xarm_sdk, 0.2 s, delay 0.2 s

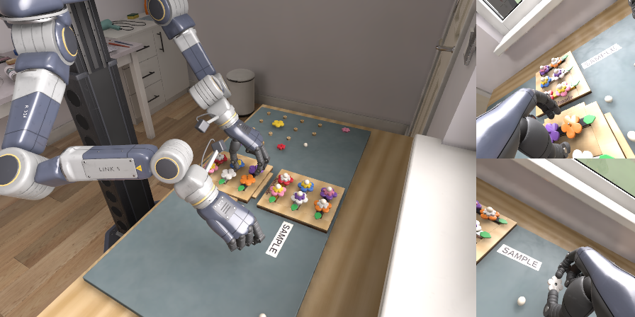R 584 -242 75, 3 17 -98, 100 -8 2, 11, tips 18 28 107, 18 64 108, 7 44 66, -10 42 59, -22 41 53. L 479 -15 76, 0 0 -100, -98 -18 1, 47, tips 15 -15 125, 24 -77 125, 7 -78 126, -10 -41 60, -22 -41 54. Base. Camera 798 -617 614, -40 69 -60, 88 48 -3
right.set_servo_cartesian([583.8, -241.9, 74.7, 179.1, -10.0, 85.4])
right.set_gripper_position(94)
right.move_thumb(17.8, 28.3, 106.7)
right.move_index(17.8, 63.9, 108.1)
right.move_middle(6.7, 44.1, 66.5)
right.move_ring(-9.8, 41.5, 59.1)
right.move_little(-21.7, 40.9, 53.3)
left.set_servo_cartesian([479.4, -15.2, 75.7, 179.7, -0.1, -79.8])
left.set_gripper_position(420)
left.move_thumb(15.1, -15.1, 124.6)
left.move_index(24.3, -77.2, 125.3)
left.move_middle(6.6, -77.9, 125.6)
left.move_ring(-9.9, -40.5, 60.4)
left.move_little(-22.1, -41.1, 54.0)
base.move(0.0, 0.0, 0.0)

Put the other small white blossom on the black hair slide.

right.set_servo_cartesian([544.3, -152.8, 88.0, 179.0, -9.9, 99.2])
right.set_gripper_position(72)
right.move_thumb(16.8, 29.3, 104.8)
right.move_index(17.8, 60.9, 107.2)
right.move_middle(6.2, 44.1, 66.4)
right.move_ring(-10.2, 41.5, 58.6)
right.move_little(-21.5, 41.0, 52.6)
left.set_servo_cartesian([432.1, 52.0, 91.7, 179.5, -3.7, -105.3])
left.set_gripper_position(443)
left.move_thumb(15.2, -13.7, 124.6)
left.move_index(23.4, -78.9, 125.3)
left.move_middle(6.5, -79.1, 125.6)
left.move_ring(-9.9, -39.4, 63.7)
left.move_little(-21.6, -39.8, 58.3)
base.move(0.1, -0.1, 0.0)
